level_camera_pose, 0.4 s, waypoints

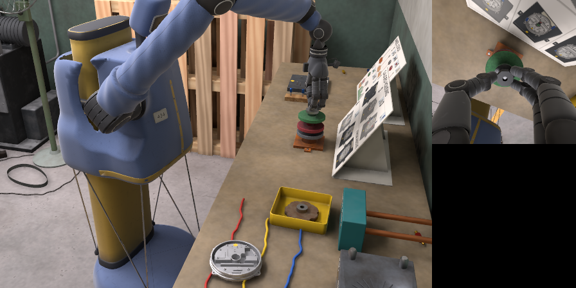R 353 653 1549, 0 100 0, 15 0 -99, 24, tips 0 -24 176, 15 22 177, -15 23 177. Base. Camera 820, 0 47 88, 100 1 0
R588663637500600500515500401024t500500500i500500500m500500500 B500500500

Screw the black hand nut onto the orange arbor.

R588664637500600500451500413009t500518493i500492498m500484495
